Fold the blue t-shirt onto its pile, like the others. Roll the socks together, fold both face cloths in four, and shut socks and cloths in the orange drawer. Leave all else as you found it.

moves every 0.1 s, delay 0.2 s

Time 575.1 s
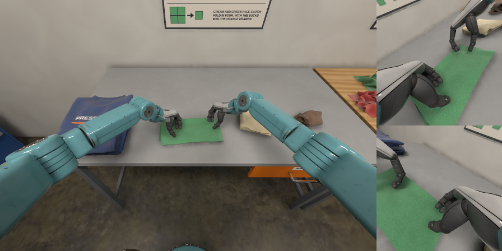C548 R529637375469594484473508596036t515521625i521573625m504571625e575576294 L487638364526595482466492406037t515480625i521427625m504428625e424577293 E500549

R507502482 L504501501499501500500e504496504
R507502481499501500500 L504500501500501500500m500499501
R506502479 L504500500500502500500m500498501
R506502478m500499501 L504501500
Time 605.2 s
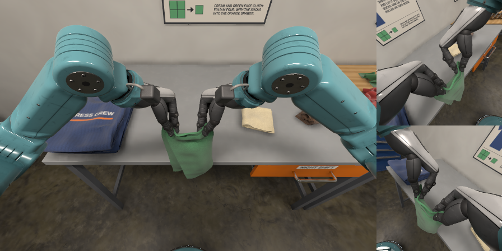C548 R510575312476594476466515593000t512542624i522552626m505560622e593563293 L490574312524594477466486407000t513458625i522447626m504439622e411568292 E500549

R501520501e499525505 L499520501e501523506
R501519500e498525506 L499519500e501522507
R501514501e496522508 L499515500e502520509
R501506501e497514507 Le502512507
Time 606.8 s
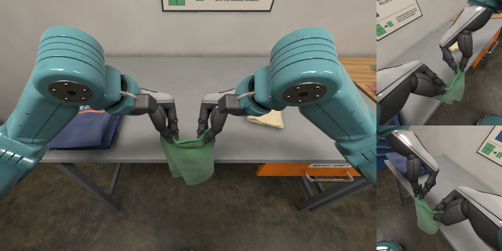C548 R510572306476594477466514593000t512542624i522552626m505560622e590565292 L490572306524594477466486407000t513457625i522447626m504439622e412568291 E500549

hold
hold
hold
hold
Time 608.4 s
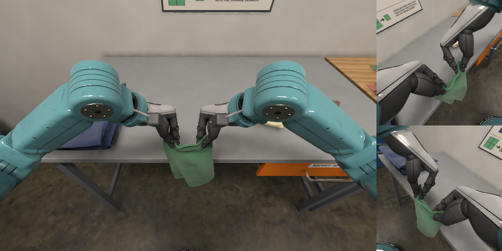C548 R510586312475594477467514593000t512542624i522552626m505560622e593572287 L490586312524594477467486407000t513457625i522447626m504439622e407573287 E500549

R502517515499502500500 L498518515500498500500
R501517515499502500500 L498518516499498500500
R502517517499502500500 L499517517
R502516518499502500500 L499516518
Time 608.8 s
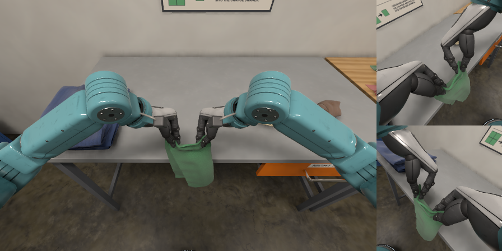C548 R510593317475594476469515594000t512542624i522552626m505560622e593575286 L490593317525594476469484406000t513457625i522447626m504439622e407575285 E500549

R502514518499502500500 L498515518499498501500
R501513519 L498514518
R502511520499502500500 L499512519499498500500
R502510520 L499511520
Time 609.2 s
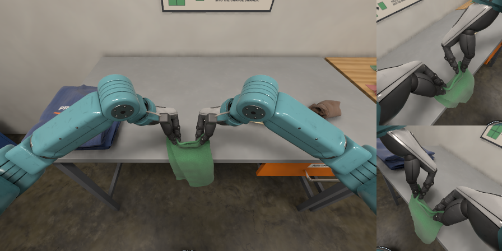C548 R510598324475594475470517594000t512542624i522552626m505560622e592576285 L490598324525594475471483406000t513457625i522447626m504439622e409576285 E500549

R501508520499502499500 L498509521499498501500
R501507521499502499500 L498507521499498501500
R502506522498502500500 L499507522499499501500
R502506523 L499507523499499501500
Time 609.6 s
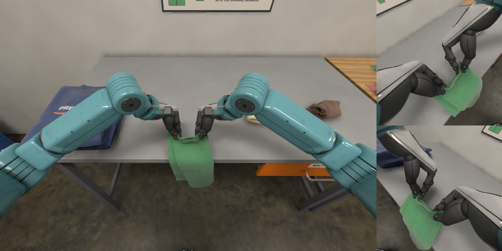C548 R510602332475593474472519594000t512542624i522552626m505560622e589576287 L490602332525593473472480406000t513457625i522447626m504439622e412576287 E500549

R502505523499502499500 L499506523498498501500
R502505523499502499500 L499506523
R502505523498501499500 L498506523499498500500
R502505523498501500500 L498506522499498501500
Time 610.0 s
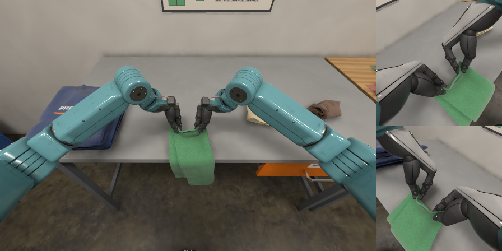C548 R510604341476593471474522594000t512542624i522552626m505560622e585574290 L491604341524593471474477406000t513457625i522447626m504439622e416574290 E500549

R502505523499502500500 L498505523499499501500
R502506523 L499506523499499501500
R502506523500502499500 L499507522
R502505522499501499500 L498506522
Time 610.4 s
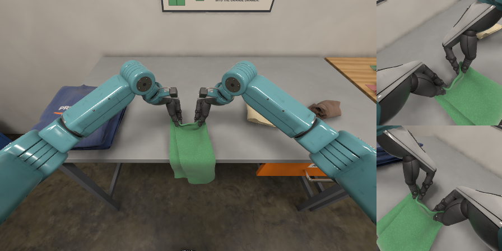C548 R510605348475592469475525594000t512542624i522552626m505560622e581573292 L490605348524592469475475407000t513457625i522447626m504439622e420573292 E500549

R502505522499501499500 L498506522500499500500
R502505522 L498506522499498501500
R502506522500501500500 L499506522
R502505521499502500500 L499506521500499501500
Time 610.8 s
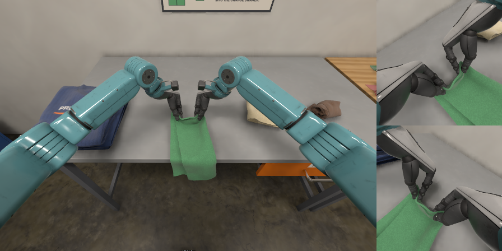C548 R510607358476592468476526593000t512542624i522552626m505560622e574569296 L491607358524591467476473407000t513457625i522448626m504439622e427569296 E500549

R502504518 L498505518
R502504513500501499500 L498504513
L498503507
hold
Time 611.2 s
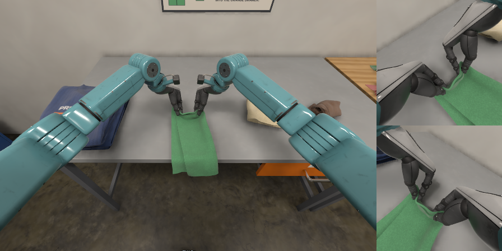C548 R510608365476591467476528593000t512542624i522552626m505560622e568566298 L491608365524591467476472407000t513457625i522448626m504439622e433566298 E500549

hold
hold
hold
hold
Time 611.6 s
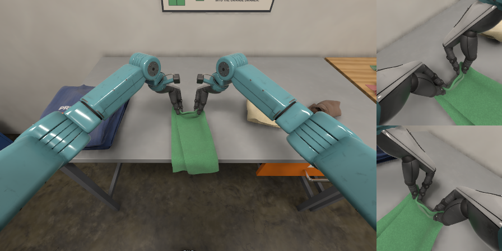C548 R510608365476591467477528593000t512542624i522552626m505560622e568566298 L491608365524591467476473407000t513457625i522448626m504439622e433566298 E500549

hold
hold
L498503501
hold
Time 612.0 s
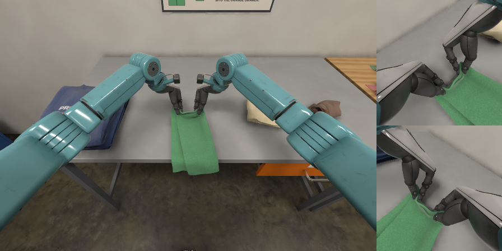C548 R510608365476591467477527593000t512542624i522552626m505560622e568566298 L491608365524591467476473407000t513457625i522448626m504439622e433566298 E500549

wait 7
R502503504 L498504504
R502504507 L498505507
R502506510 L498506510
R502507512 L498507511
